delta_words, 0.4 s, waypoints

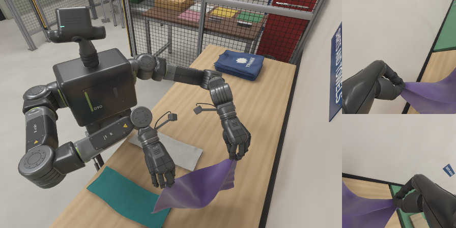R -7 629 306, 16 94 -30, 44 -34 -83, 0, tips 15 42 125, 21 47 125, 8 51 125, -12 47 121, -27 49 109. L 216 632 402, 11 94 -31, -31 33 89, 0, tips 15 -44 123, 21 -48 125, 4 -55 128, -12 -47 121, -27 -49 110. Base. Camera 1761, 0 72 69, 100 0 0

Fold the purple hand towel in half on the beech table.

R right 1 away 1 open 1t506545472i497477487m497487493r500500500l500501500 L right 0 open 1t506461475i497523487m501520490r500500500l500500500 B500500500
